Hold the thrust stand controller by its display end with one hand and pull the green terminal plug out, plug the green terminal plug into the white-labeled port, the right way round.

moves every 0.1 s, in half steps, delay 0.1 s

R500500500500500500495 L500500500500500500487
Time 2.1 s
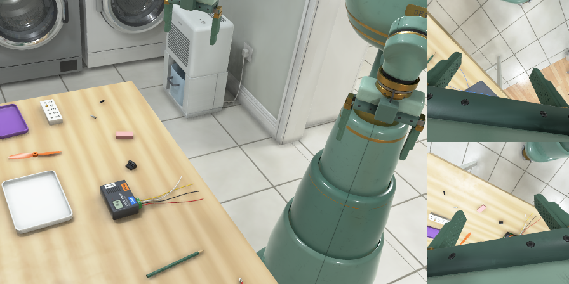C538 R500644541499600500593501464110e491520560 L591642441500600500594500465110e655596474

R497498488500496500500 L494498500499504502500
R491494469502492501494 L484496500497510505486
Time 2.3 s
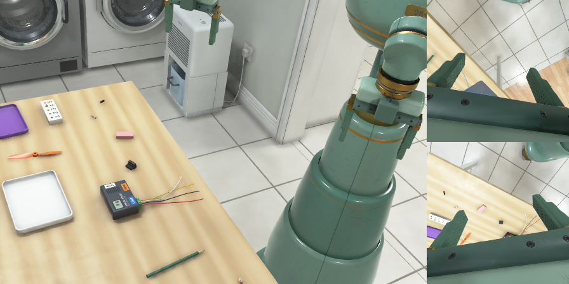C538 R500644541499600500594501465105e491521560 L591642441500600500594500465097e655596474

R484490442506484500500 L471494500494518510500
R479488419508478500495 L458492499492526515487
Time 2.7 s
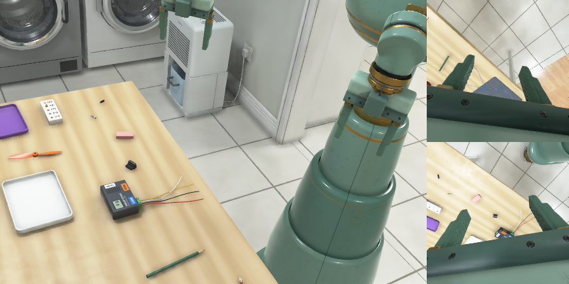C538 R496642527499600505597502477095e491524559 L584640441492600496587505451072e655595471

R473484402508472500500 L451490501491530519500
R473484402509472502495 L449488502491532519488
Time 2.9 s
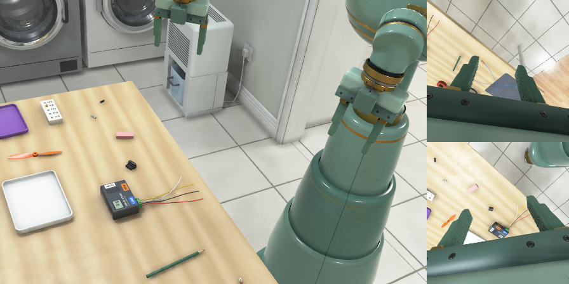C538 R493640514498600508599502490089e493537563 L577639441483598493579509439059e654594468

R475486403509472502500 L451488501491532519500
R475486401509472502495 L451490501490530517487
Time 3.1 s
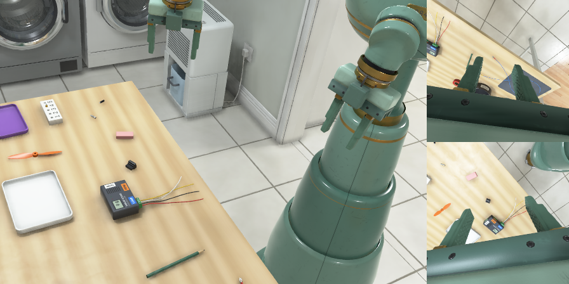C538 R491639506498599510600503497084e494544562 L573638442478597493572511432047e654593467

R472486400507474502500 L451490501490530517500
R472486400507474504500 L449488502491530519500
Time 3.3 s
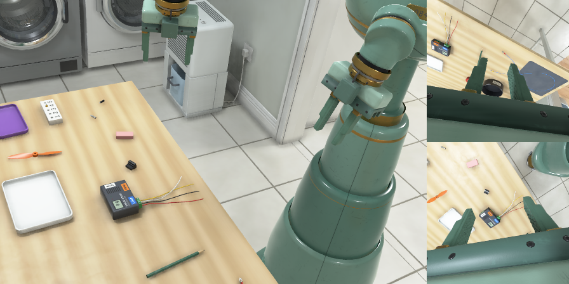C538 R488638495497599513600502508079e497555557 L567637442471595492564513424034e653592466

R473486402509472504500 L449488502491532519500
R473484402509472504500 L449488504493532519500
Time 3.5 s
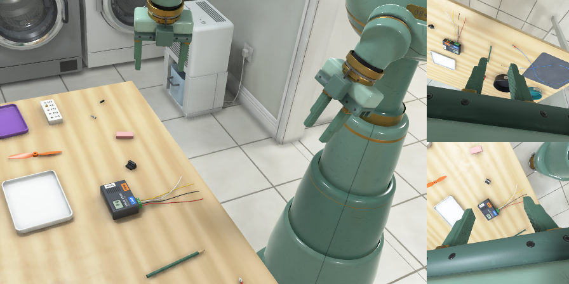C538 R485636485495599516598502517079e498562548 L562636442464593492554514417034e652591464

R472484400507472504500 L451488503493530519500
R473486402507474504500 L451488503491530519500
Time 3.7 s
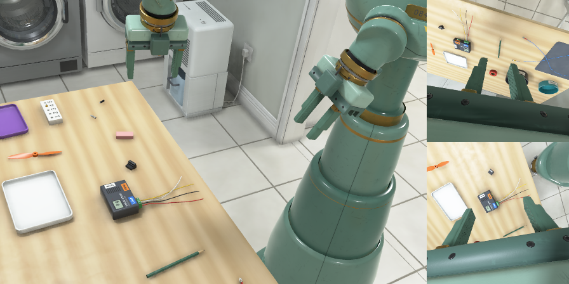C538 R482635474494598518596501528079e500567536 L556635442457590494542514411034e651589462

R473486412507476504500 L454488505492528517500
R477488423507478504500 L460488505494524514500
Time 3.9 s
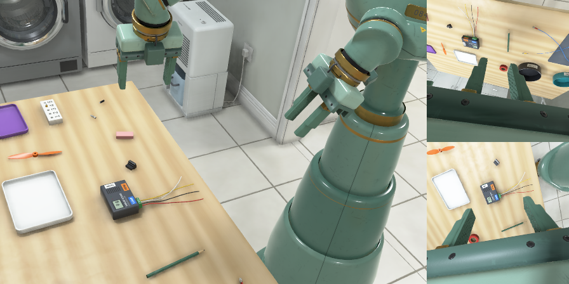C538 R479633464492598520593500537079e503569524 L551634442451587496531514406034e649588461

R481490441505484505500 L470492504495520512500
R484492459504488505500 L480494503496514509500
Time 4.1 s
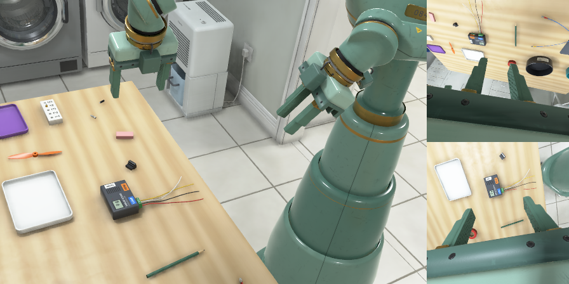C538 R477632456490597522590499544079e506568513 L547633443447585499523513403034e647586460

R490496478501494504500 L488496503497508505500
hold
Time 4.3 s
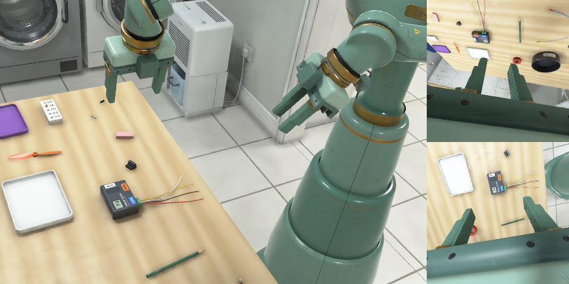C538 R476631452489597523588499548079e509566505 L545633443445583500517512402034e646585459

hold
hold
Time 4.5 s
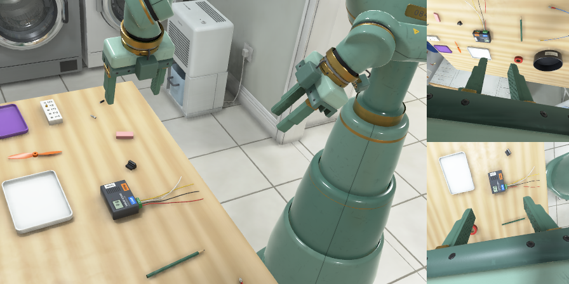C538 R476631452488597523588499548079e509566505 L545633443444583500517512402034e646585459

hold
hold
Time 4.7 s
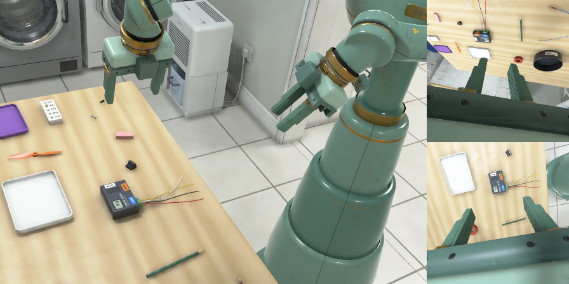C538 R476632452488597523588500548079e509566505 L545633443444583500517512402034e646585459

hold
R500504500e502508499 L500504500
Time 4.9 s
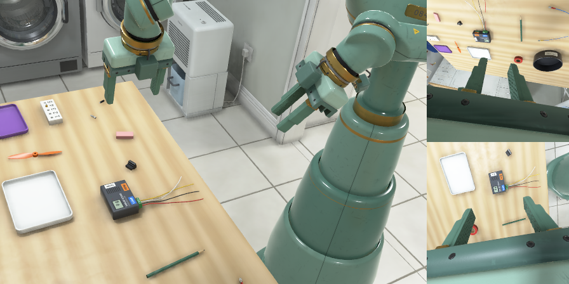C538 R476632452488597523588500547079e509566505 L545633443444583500517512402034e646585459

R500514500e504520499 L500514500e500514500
R500524500e504530499 L500524500e500526500
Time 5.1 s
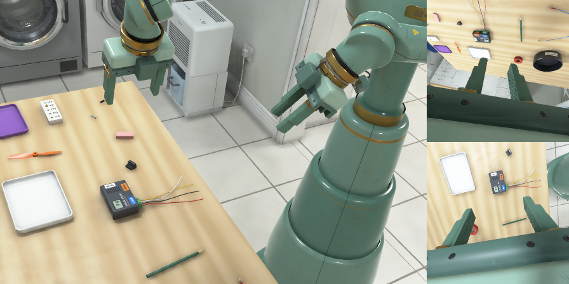C538 R476632452488597523588500547079e509567505 L545634443444583500517512402034e646586459

R500532500e502538499 L502532499e501536502
R501540502e502544501 L502540501e501544504
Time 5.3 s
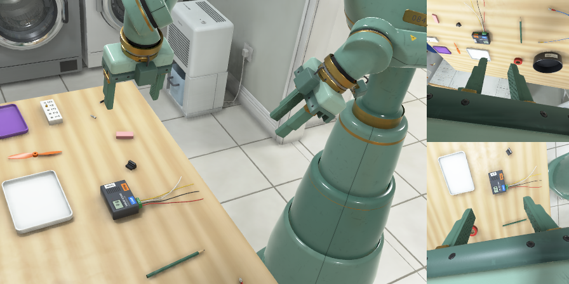C538 R475637452488597523588500547079e509572505 L545638443445583500517512402034e646590460

R501548502e504546499 L501548502e500546506
R500554500e503546497 L501552502e498546507
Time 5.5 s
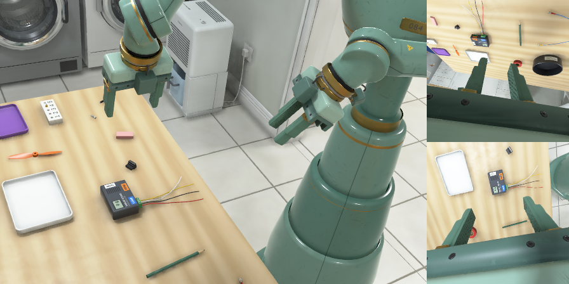C538 R475640452488597523588500548079e510575505 L545642443445583500517512402034e646593460

R500548500e502546499 L500546500e499544502
R500544500e500546500 L500544500e501544502
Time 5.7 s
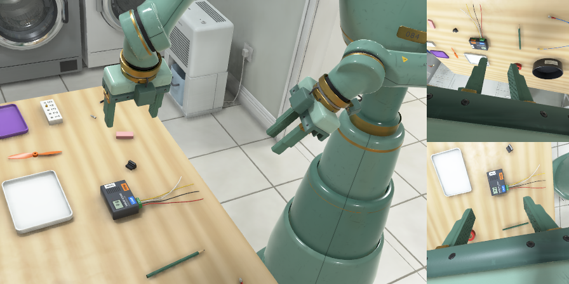C538 R475646452488597523588500547079e510579505 L545647443445583500517512402034e646598461

R500538500e499544502 L500540500e500544500
R501544502e500546500 L502544499e501546502
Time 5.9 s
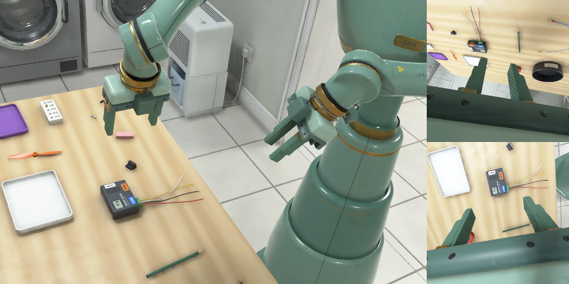C538 R475651452488597523588500547079e510584505 L545652443445583500517512402034e645602461

R501542502e501546502 L500540500e501544502
R502542501e500546500 L501542502e501544502
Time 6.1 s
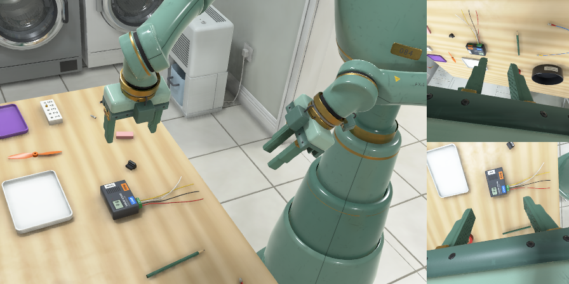C538 R475656452488597523588500547079e510589505 L545657443445583500517512402034e645607461

R500538500e498542501 L501540502e500544500
R500538500e498544501 L502540499e500544500
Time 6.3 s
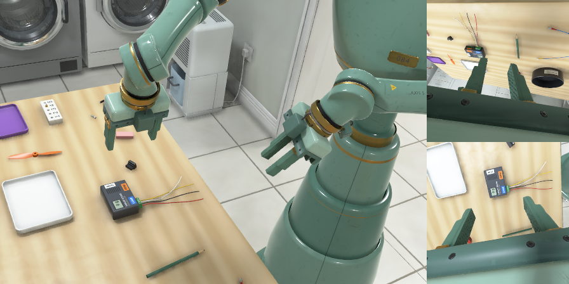C538 R476660452488597523588500548079e510594505 L545661443444583500517512402034e645612461

R500540500e498544501 L500540500e500544500
R502540499e498544501 L501540502e500546500
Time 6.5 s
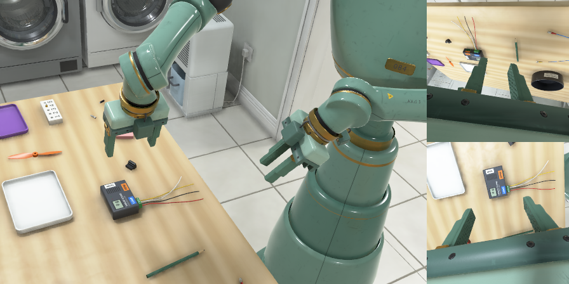C538 R475664452488597523588500547079e510599505 L545666443445583500517512402034e645617461

R500540500e498544501 L501540502e501546502
R501542502e498546501 L502542499e501544502
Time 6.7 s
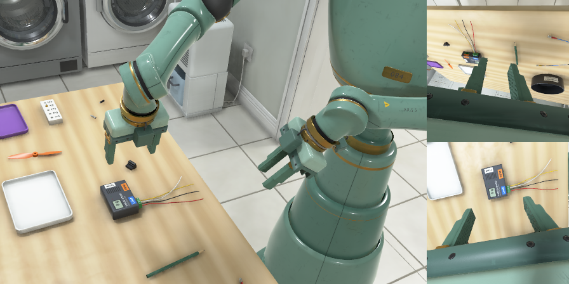C538 R476669451488597523588500547079e510604505 L545670443445583500517512402034e645622461

R501542502e498544501 L500540500e500544500
R501540502e496544501 L500538500e500544500
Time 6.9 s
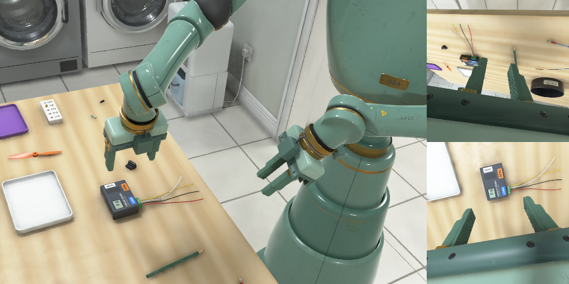C538 R476674452488597523588500547079e510609505 L545675443445583500517512402034e645626461

R500538500e496544501 L500538500e500544500
R500538500e496544501 L501540502e500544500
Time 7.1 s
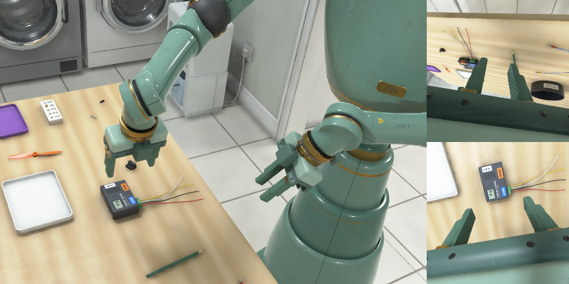C538 R475679452488597523588500548079e509616505 L545680443445583500517512402034e645634461

R500538500e496544501 L501540502e500544500
R502540501e496544501 L500540500e500546500
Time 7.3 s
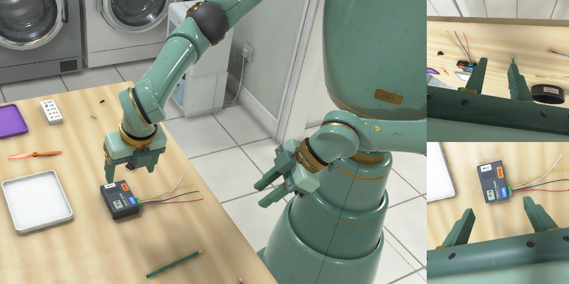C538 R475683452488597523588500547079e509620506 L545684443445583500517512402034e645638461

R502540501e496544501 L500538500e500546500
R500540500e496544501 L500538500e500546500
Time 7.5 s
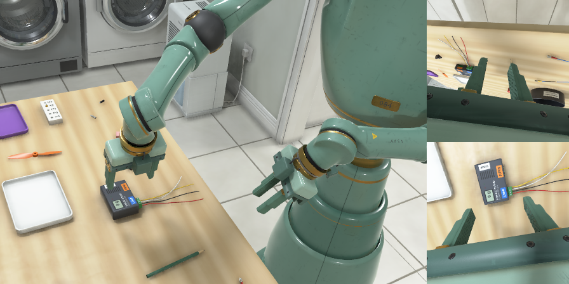C538 R476686452488597523588500547079e508623506 L545688443445583500517512402034e645641461

R500536500e494544502 L500536500e500546500
R500528500e491542505 L500528500e499546498
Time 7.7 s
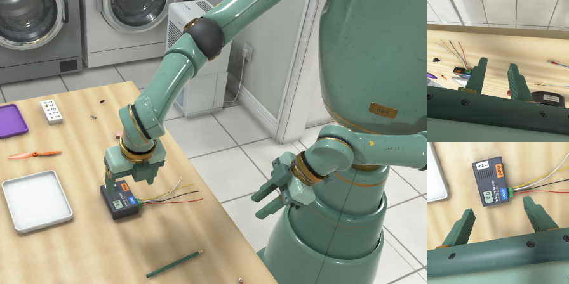C538 R475691452488597523588500548079e508627506 L545692443445583500517512402034e645646461

R501518502e493530504 L501518502e500534500
Re496514501 Le501516502
